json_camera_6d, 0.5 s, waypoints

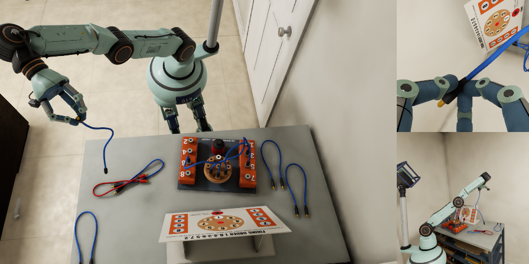R -319 -37 774, 64 76 15, 61 -61 50, 5, tips 0 -15 144, 4 7 143, -6 6 142. Base. Camera 1213, 0 -49 -87
{"arm": {"position": [-0.319, -0.037, 0.774], "rotation": [-0.469, 0.230, 0.853, 0.612, -0.611, 0.502], "gripper": 0.005, "thumb": [0.000, -0.015, 0.144], "index": [0.004, 0.007, 0.143], "middle": [-0.006, 0.006, 0.142]}, "base": [0.000, 0.000, 0.000]}

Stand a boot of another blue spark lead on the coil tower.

{"arm": {"position": [-0.319, -0.037, 0.774], "rotation": [-0.469, 0.231, 0.853, 0.613, -0.610, 0.502], "gripper": 0.038, "thumb": [0.000, 0.018, 0.120], "index": [-0.030, -0.017, 0.103], "middle": [0.025, -0.015, 0.108]}, "base": [0.000, 0.000, 0.000]}
